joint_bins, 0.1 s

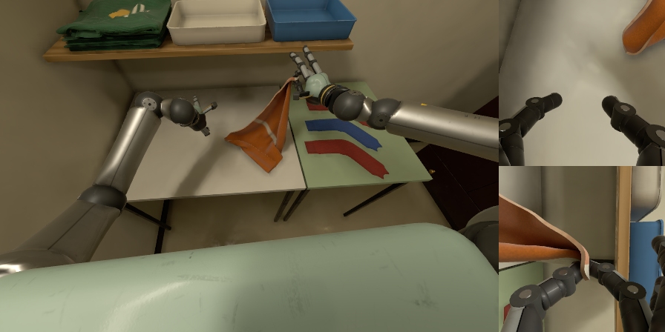R joints 77 71 -94 119 3 -30 85, 676 -237 1093, 92 32 -24, 23 6 97, 0, tips 0 -4 142, 23 78 145, 0 7 148, -23 88 141. L joints 41 22 -31 93 -72 -65 125, 683 129 920, 61 -7 -79, -75 -38 -55, 42, tips 0 31 145, 23 -102 129, 0 -29 146, -23 -103 129. Torso joints 746. Base. Head -6 59. Camera 123 -9 1457, 51 -6 -86, -11 -99 0

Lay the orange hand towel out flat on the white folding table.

128 128 128 128 128 128 128 0 128 128 128 128 128 128 128 128 128 128 128 128 128 121 130 119 128 124 135 85 128 128 128 128 128 128 128 128 128 128 128 128 128 128 128 128 128 128
